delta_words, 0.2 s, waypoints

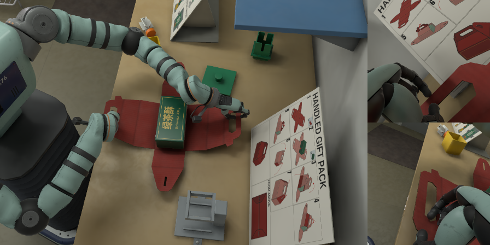R -273 1043 599, -35 94 3, 44 14 89, 11, tips 15 22 91, 14 54 92, 6 37 56. L 162 1034 629, 38 92 -3, -92 38 7, 5, tips 15 -27 91, 16 -53 92, 5 -37 53. Base. Camera 1090, -2 86 51, 100 2 0

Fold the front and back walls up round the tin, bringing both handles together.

R right 8 up 20 near 1 tipaway 1 tipleft 8 close 11t500510495i502491495m500500499 L left 8 up 20 tipnear 1 tipright 8 close 5t501490494i501510495m500500500 B500500500
